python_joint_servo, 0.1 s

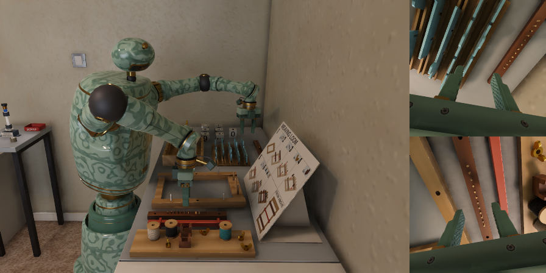R joints -37 130 34 127 115 -68 69, 426 -269 77, -1 0 -100, 20 -98 0, 46. L joints 112 52 -98 86 130 -109 6, 575 336 136, -2 0 -100, 88 47 -1, 46. Torso joints 207. Base. Camera 678 -1132 602, -20 92 -32, 98 22 1
right.servo_j([-0.643, 2.263, 0.595, 2.212, 2.015, -1.182, 1.207])
right.gripper.move(0.046)
left.servo_j([1.957, 0.912, -1.708, 1.508, 2.269, -1.897, 0.113])
left.gripper.move(0.046)
torso.move(0.207)
base.move(0.000, 0.000, 0.000)

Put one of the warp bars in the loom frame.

right.servo_j([-0.643, 2.263, 0.595, 2.211, 2.016, -1.182, 1.206])
left.servo_j([1.869, 0.874, -1.635, 1.257, 2.208, -1.896, -0.251])
